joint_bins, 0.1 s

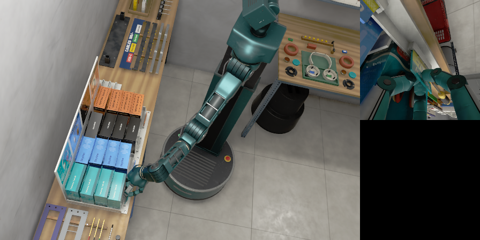R joints 12 49 49 -40 -90 -55, 680 -212 58, 47 -18 -86, 60 79 16, 0, tips 0 -6 152, 10 6 153, -7 4 152. Torso joints 694. Base. Camera 1152 6 1594, -52 -10 -85, -42 90 15

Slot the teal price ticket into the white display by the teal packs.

127 135 113 125 130 132 0 128 128 128 128 128 128 128 128 128 128 128 128 128
